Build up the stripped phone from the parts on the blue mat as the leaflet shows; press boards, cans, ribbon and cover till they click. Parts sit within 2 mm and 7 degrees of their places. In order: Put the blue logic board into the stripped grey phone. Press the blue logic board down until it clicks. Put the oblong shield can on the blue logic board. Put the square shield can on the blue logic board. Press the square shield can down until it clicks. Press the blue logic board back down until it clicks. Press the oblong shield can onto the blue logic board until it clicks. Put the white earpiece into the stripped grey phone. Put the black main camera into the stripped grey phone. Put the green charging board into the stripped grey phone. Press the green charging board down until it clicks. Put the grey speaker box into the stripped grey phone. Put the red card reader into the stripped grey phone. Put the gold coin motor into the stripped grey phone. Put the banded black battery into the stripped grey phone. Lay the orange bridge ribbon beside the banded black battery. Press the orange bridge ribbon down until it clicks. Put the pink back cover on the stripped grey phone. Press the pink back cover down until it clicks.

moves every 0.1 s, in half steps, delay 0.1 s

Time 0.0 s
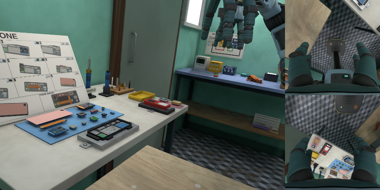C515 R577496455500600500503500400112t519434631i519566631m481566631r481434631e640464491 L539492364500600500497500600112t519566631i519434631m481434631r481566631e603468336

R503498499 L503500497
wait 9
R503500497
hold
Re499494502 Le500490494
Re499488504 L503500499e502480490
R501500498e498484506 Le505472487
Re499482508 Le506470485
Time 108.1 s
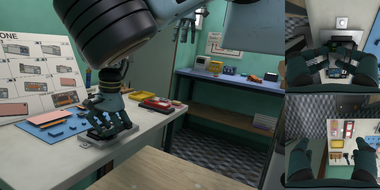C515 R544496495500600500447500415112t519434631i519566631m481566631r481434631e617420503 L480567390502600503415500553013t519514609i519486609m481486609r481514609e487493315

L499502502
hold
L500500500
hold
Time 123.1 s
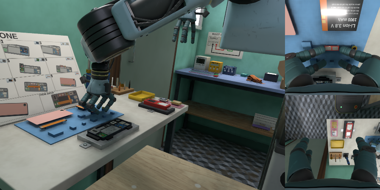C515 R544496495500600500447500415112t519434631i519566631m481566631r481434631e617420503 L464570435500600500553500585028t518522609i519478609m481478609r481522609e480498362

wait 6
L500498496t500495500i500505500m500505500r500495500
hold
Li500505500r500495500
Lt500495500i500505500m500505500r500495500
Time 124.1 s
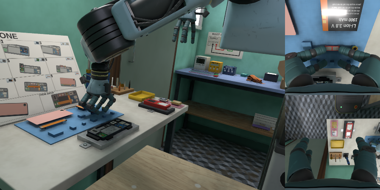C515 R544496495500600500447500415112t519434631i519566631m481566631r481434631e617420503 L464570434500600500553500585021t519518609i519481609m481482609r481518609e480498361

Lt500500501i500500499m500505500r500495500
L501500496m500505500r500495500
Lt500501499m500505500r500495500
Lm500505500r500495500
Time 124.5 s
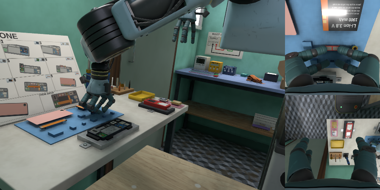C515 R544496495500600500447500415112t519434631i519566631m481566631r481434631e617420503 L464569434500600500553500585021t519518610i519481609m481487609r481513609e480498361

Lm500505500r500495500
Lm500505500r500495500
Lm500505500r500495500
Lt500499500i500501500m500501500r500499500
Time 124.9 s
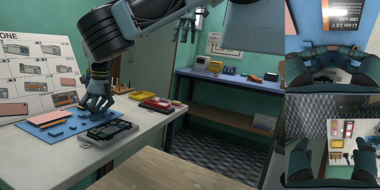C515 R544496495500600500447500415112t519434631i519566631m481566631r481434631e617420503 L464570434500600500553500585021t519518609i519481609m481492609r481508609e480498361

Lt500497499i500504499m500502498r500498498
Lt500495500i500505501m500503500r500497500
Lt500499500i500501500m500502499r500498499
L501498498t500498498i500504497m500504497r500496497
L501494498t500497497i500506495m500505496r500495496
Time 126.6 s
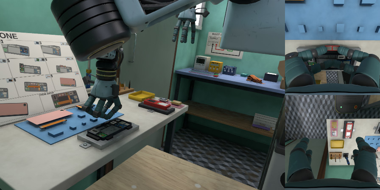C515 R544496495500600500447500415112t519434631i519566631m481566631r481434631e617420503 L474564406499600501553500585020t519518609i519481609m481494609r481506609e479493331

L517514457
L508512480
L504508491
hold
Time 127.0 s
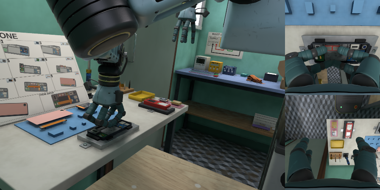C515 R544496495500600500447500415112t519434631i519566631m481566631r481434631e617420503 L477566397500600500553500585020t519518609i519481609m481494609r481506609e482491323

hold
hold
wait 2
L502502501500498500500
L503506503500496500500
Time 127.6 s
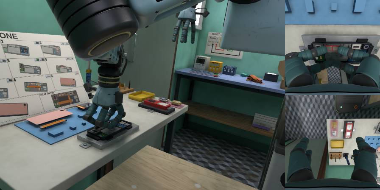C515 R544496495500600500447500415112t519434631i519566631m481566631r481434631e617420503 L477566397500600500553500585020t519518609i519481609m481494609r481506609e482491323

L503510503
L502510501
L503508499t500497499i500507496
L501506498
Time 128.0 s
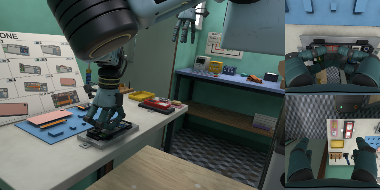C515 R544496495500600500447500415112t519434631i519566631m481566631r481434631e617420503 L477567397500600500552500585020t519518609i519481609m481494609r481506609e482492324

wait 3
Li500505497m500504497r500496497
L503498499t500499499i500502499m500501499r500499499
Lt500501500i500499500m500499500r500501500
Lt500504500i500496500m500497500r500503500
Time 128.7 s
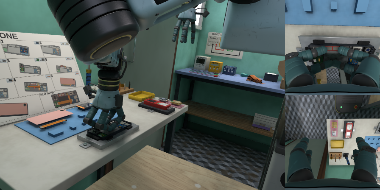C515 R544496495500600500447500415112t519434631i519566631m481566631r481434631e617420503 L477568397500600500552500585020t519518609i519482609m481494609r481506609e482493324

Lt500506500i500494500m500495500r500505500
Lt500503500i500496500m500487500r500513500
Lt500499500i500501500m500488500r500512500
Lt500498500i500502500
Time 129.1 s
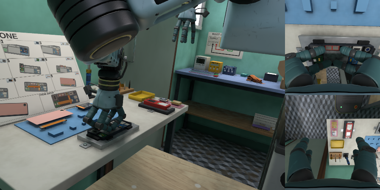C515 R544496495500600500447500415112t519434631i519566631m481566631r481434631e617420503 L478568397500600500552500585030t519523609i519477609m481489609r481511609e482492324

hold
L501498498
L501496498
L501492498
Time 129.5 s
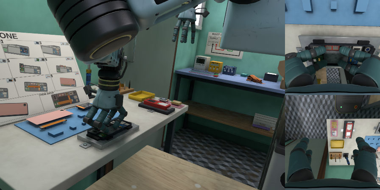C515 R544496495500600500447500415112t519434631i519566631m481566631r481434631e617420503 L478568397500600500552500585026t519521609i519479609m481480609r481520609e482492324

L502490501
L502490501
L503490499
hold
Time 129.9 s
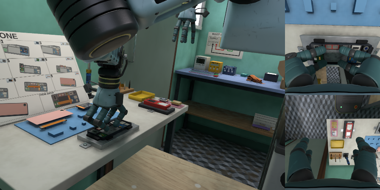C515 R544496495500600500447500415112t519434631i519566631m481566631r481434631e617420503 L478566397500600500552500585026t519521609i519479609m481480609r481520609e482492323

L501496498
hold
hold
L499496513t500495500i500505500m500505500r500495500
L496492531
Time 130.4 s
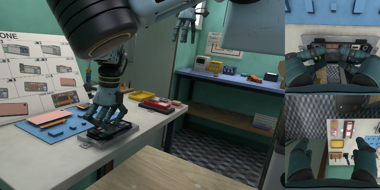C515 R544496495500600500447500415112t519434631i519566631m481566631r481434631e617420503 L477566398500600500552500585024t519520609i519480609m481480609r481520609e481492324

L493492562498500499500t500495500i500505500m500505500r500495500
L490494586499500497500t500499499i500502499m500502499r500498499
L487498611499502497500t500497498i500504497m500504497r500495497
L485498625499502497500t500499499i500501499m500502499r500498499
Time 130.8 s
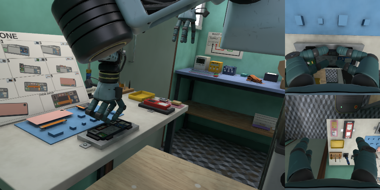C515 R544496495500600500447500415112t519434631i519566631m481566631r481434631e617420503 L475565411502600499552500585015t519516609i519485608m481485608r481515609e479496336

L484498633499502497500t500497499i500503498m500503498r500496498
L484498633499502497500i500504499m500503499r500497499
L487498622t500501501i500499501m500499501r500501501
L489498605500502500500t500501501i500499502m500499502r500502502
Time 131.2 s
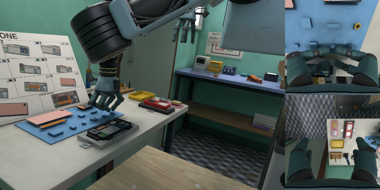C515 R544496495500600500447500415112t519434631i519566631m481566631r481434631e617420503 L472565434504600497553500585009t519513608i519488607m481488607r481512607e480498360

L492504576500500500500m500498502
L494510547
L496516520502500501500
L498518506
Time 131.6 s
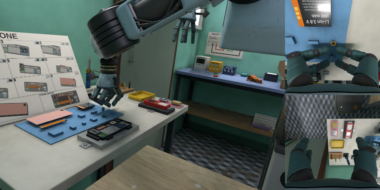C515 R544496495500600500447500415112t519434631i519566631m481566631r481434631e617420503 L471566444505600496553501585012t519514609i519486609m481486609r481514609e482497371

L498516499
L501512498
hold
hold
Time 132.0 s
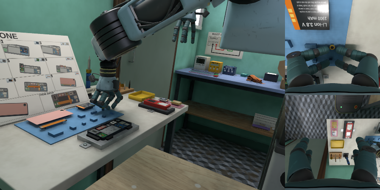C515 R544496495500600500447500415112t519434631i519566631m481566631r481434631e617420503 L471569445505600497553500585012t519514609i519486609m481486609r481514609e483498373

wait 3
Lt500495500i500505500m500505500r500495500
hold
Lt500495500i500505500r500495500
Lt500495500i500505500m500505500r500495500
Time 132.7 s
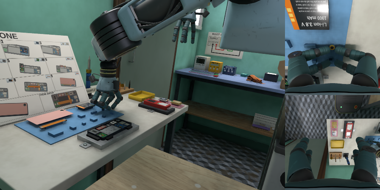C515 R544496495500600500447500415112t519434631i519566631m481566631r481434631e617420503 L471569445504600497553500585005t519510609i519490609m481490609r481510609e483498373

Lt500495500i500505500m500505500r500495500
Lt500501500i500500499m500505500
L501500498t500499498i500503497m500501499r500499498
Lt500497497i500506495m500502497r500497496
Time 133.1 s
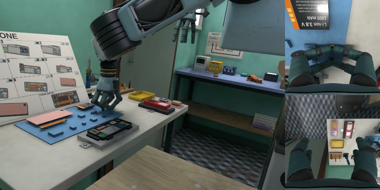C515 R544496495500600500447500415112t519434631i519566631m481566631r481434631e617420503 L471569445504600497553500585002t519508610i519490611m481493609r481506610e483498373

L501496498m500503496
L501490498r500496497
L501480496
L501470492
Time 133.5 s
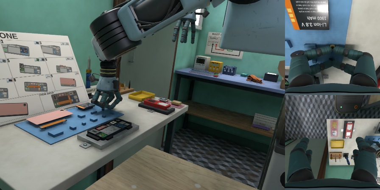C515 R544496495500600500447500415112t519434631i519566631m481566631r481434631e617420503 L471568445504600497553500585002t519509609i519491609m481494608r481506608e483497373

L507468472
L514476443
L522488412
L529496387
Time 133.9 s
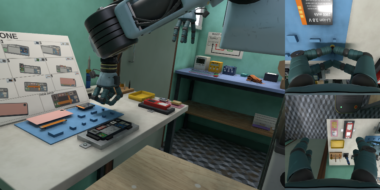C515 R544496495500600500447500415112t519434631i519566631m481566631r481434631e617420503 L472564441504600497553500585002t519509609i519491609m481494608r481506608e481497368

L532498375
L534500369
L534500376
L531500388
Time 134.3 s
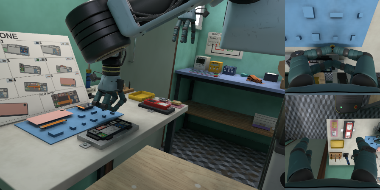C515 R544496495500600500447500415112t519434631i519566631m481566631r481434631e617420503 L477563422504600498553500585002t519509609i519491609m481494608r481506608e478497347

L524504411
L518510438
L509514465
hold
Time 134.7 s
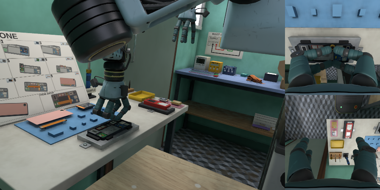C515 R544496495500600500447500415112t519434631i519566631m481566631r481434631e617420503 L481564405504600498553500585002t519509609i519491609m481494608r481506608e480494331

L502506494
hold
hold
hold
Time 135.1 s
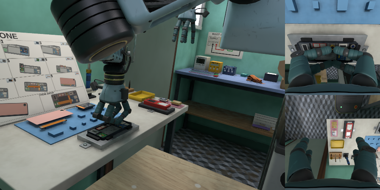C515 R544496495500600500447500415112t519434631i519566631m481566631r481434631e617420503 L482566403504600497553500585002t519509609i519491609m481494608r481506608e480494330

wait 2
L502504501
L502508501
L503510499
L501510498
L501508498
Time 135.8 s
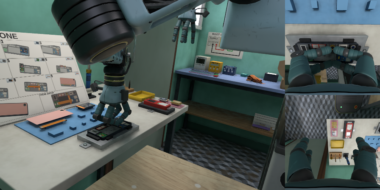C515 R544496495500600500447500415112t519434631i519566631m481566631r481434631e617420503 L482567404504600497553500585002t519509609i519491609m481494608r481506608e480495331

L501506498
hold
hold
hold
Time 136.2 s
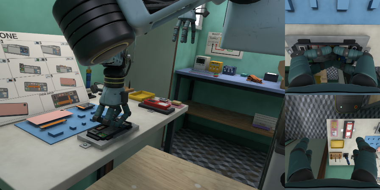C515 R544496495500600500447500415112t519434631i519566631m481566631r481434631e617420503 L482568404504600497553500585002t519509609i519491609m481494608r481506608e481495331

Lt500498498i500503498m500501499r500498499
Lt500499500i500499500m500499500r500499500
Lt500502500i500498500m500498500r500502500
Lt500505500i500495500m500496500r500505500
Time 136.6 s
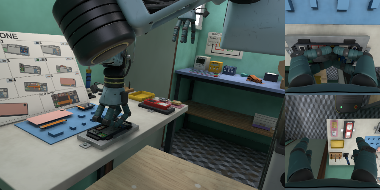C515 R544496495500600500447500415112t519434631i519566631m481566631r481434631e617420503 L482568404504600497553500585003t519509609i519490609m481492608r481506608e481495331

L503498499m500495500r500507500
Lt500504500m500495500
Lm500496501
Lr500502501
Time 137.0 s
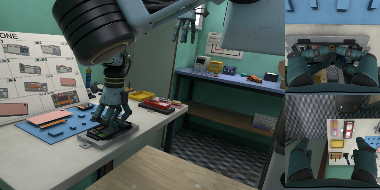C515 R544496495500600500447500415112t519434631i519566631m481566631r481434631e617420503 L482568404504600497553500585012t519514609i519486609m481488608r481512608e481495331

hold
L501496498
L501494498r500501500
L501490498
L503490499
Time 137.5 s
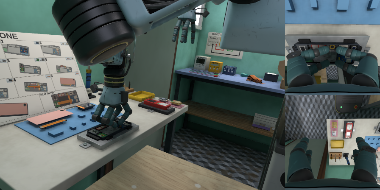C515 R544496495500600500447500415112t519434631i519566631m481566631r481434631e617420503 L482567403504600497553500585013t519514609i519486610m481486609r481514609e480495330

L503490499
hold
L500496500
hold
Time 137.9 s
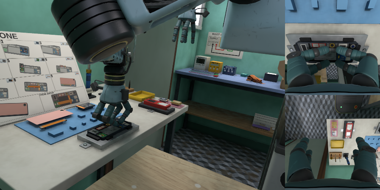C515 R544496495500600500447500415112t519434631i519566631m481566631r481434631e617420503 L482566404504600497553500585013t519514609i519486610m481486609r481514609e480494330

hold
hold
L494494509500490500500t500506500i500494500m500494500r500506500
L486490520500476500500t500512502i500488502m500487502r500513502
L469490541501454503500
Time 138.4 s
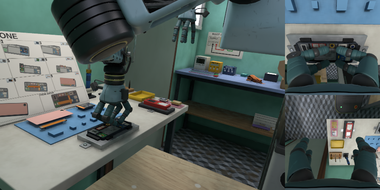C515 R544496495500600500447500415112t519434631i519566631m481566631r481434631e617420503 L482566404505600497552500585015t519515609i519485610m481485609r481515609e480495331

L454494562501434503500
L440498582501416503500i500496500
L433498594500404504500t500501500
L429498599500398504500
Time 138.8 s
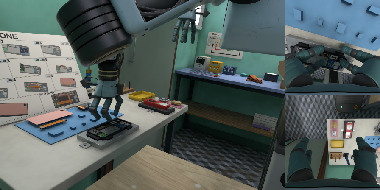C515 R544496495500600500447500415112t519434631i519566631m481566631r481434631e617420503 L474565413504600499520500598036t519526611i519474611m481474611r481526611e479497339

L428498601500394506500
L426498602500394506500
L428498601500394506500
L434498592500404506500
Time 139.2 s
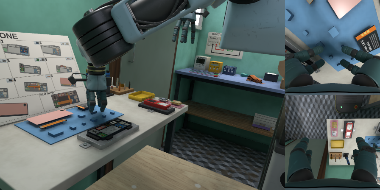C515 R544496495500600500447500415112t519434631i519566631m481566631r481434631e617420503 L461565431503600500460501591037t519527611i519473611m481474611r481527611e480499358

L443498579500416504500
L461504556500440504500
L476510534500462504500
L488512515
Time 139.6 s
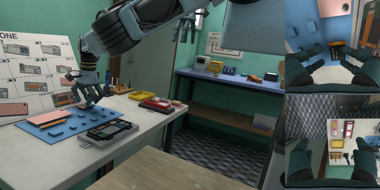C515 R544496495500600500447500415112t519434631i519566631m481566631r481434631e617420503 L451565446501600500418501557037t519527611i519473611m481474611r481527611e485494380

hold
hold
hold
L501500496
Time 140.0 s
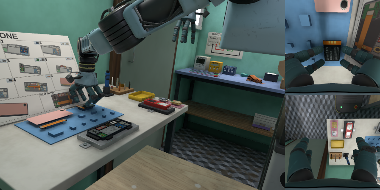C515 R544496495500600500447500415112t519434631i519566631m481566631r481434631e617420503 L449567448500600500415500553037t519527611i519473611m481474611r481527611e486494382

hold
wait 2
L501506496
L502512494
L502514494
